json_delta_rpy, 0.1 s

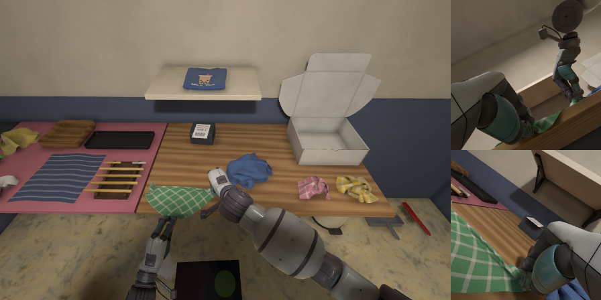R 674 40 816, 38 9 -92, 88 26 39, 0, tips 20 48 154, 31 62 155, 5 61 154. L 541 204 780, 96 -18 -19, -18 6 -98, 0, tips 21 -49 154, 31 -64 155, 6 -60 154. Base. Head 0 43. Camera 165 0 1504, 73 0 -68, 0 -100 0

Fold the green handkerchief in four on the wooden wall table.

{"right": {"position": {"x": -3.1, "y": 1.1, "z": 9.4}, "rotation": {"roll": 0.0, "pitch": 1.4, "yaw": 0.0}}, "left": {"position": {"x": 0.2, "y": 4.5, "z": 13.2}, "rotation": {"roll": 0.8, "pitch": 3.2, "yaw": -0.8}}}
